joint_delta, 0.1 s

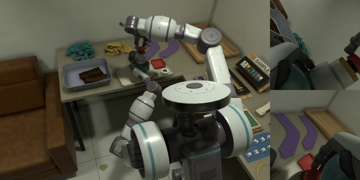R joints 148 15 -101 77 80 -108 117, 861 -23 1042, 0 1 -100, 46 -89 -1, 41, tips 22 26 154, 30 87 155, 6 87 154. L joints 65 9 -41 110 -47 -70 143, 845 -19 919, 92 -40 0, -40 -92 -2, 78, tips 26 -10 154, 31 -109 155, 6 -109 154. Torso joints 275. Base. Camera -271 370 1890, 65 -20 -73, -28 -96 2

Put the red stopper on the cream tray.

R504522501534476546425476t501523494i500489497m500496498 L497498501497504498502485t500450489i498532496m500518497 B500500500
